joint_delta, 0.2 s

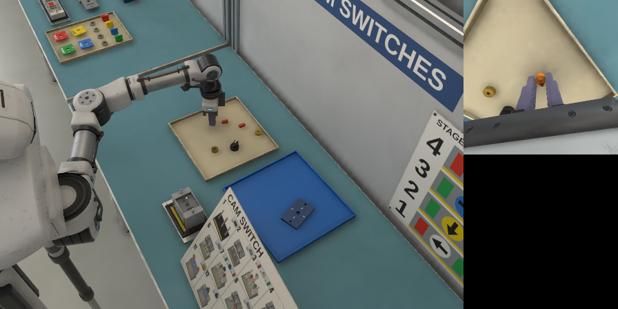R joints -79 92 86 81 -92 -94 20, 704 368 38, 0 0 -100, 37 93 0, 17. Torso joints 638. Base. Camera 401 -658 1153, 22 60 -77, 94 -34 0

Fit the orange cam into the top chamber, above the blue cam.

R482538485549460484445496 T496 B500500500
